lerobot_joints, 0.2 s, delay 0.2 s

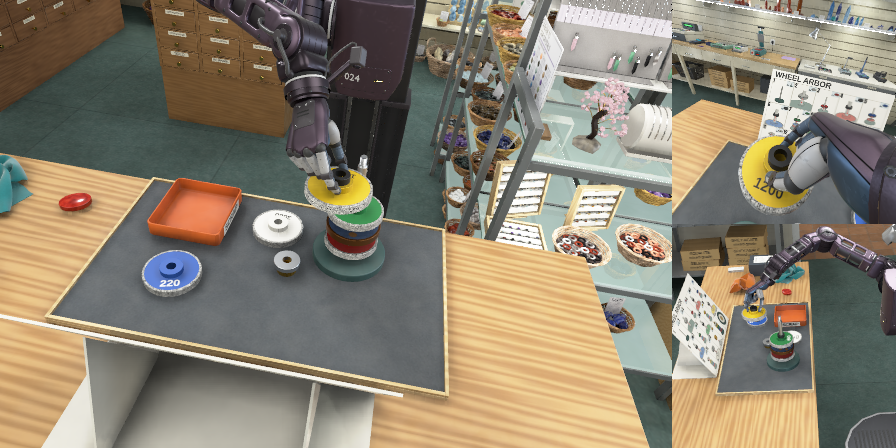R joints 118 25 -113 80 93 -43 79, 634 0 257, 6 51 -86, 99 -13 -1, 20, tips 13 17 104, 14 61 105, 5 38 53, -8 35 47, -18 35 43. Torso joints 656. Base. Camera 1192 36 661, -75 -4 -66, -14 99 10
{"j1.pos": 118.0, "j2.pos": 24.6, "j3.pos": -112.8, "j4.pos": 80.0, "j5.pos": 93.0, "j6.pos": -43.4, "j7.pos": 78.6, "grip.pos": 25, "thumb_x.pos": 13.0, "thumb_y.pos": 16.6, "thumb_z.pos": 104.4, "index_x.pos": 13.6, "index_y.pos": 61.5, "index_z.pos": 105.2, "middle_x.pos": 5.4, "middle_y.pos": 37.7, "middle_z.pos": 52.6, "ring_x.pos": -8.1, "ring_y.pos": 35.3, "ring_z.pos": 47.3, "little_x.pos": -18.3, "little_y.pos": 35.1, "little_z.pos": 42.9, "t1.pos": 655.6, "forward.pos": 0.0, "left.pos": 0.0, "turn_left.pos": 0.0}

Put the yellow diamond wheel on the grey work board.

{"j1.pos": 108.5, "j2.pos": 20.2, "j3.pos": -119.5, "j4.pos": 73.8, "j5.pos": 79.2, "j6.pos": -35.9, "j7.pos": 93.4, "grip.pos": 6, "thumb_x.pos": 14.9, "thumb_y.pos": 36.2, "thumb_z.pos": 99.4, "index_x.pos": 15.5, "index_y.pos": 42.5, "index_z.pos": 100.1, "middle_x.pos": 5.4, "middle_y.pos": 37.8, "middle_z.pos": 52.5, "ring_x.pos": -8.1, "ring_y.pos": 35.5, "ring_z.pos": 47.0, "little_x.pos": -17.8, "little_y.pos": 34.3, "little_z.pos": 43.5, "t1.pos": 656.6, "forward.pos": -0.1, "left.pos": 0.1, "turn_left.pos": 0.0}
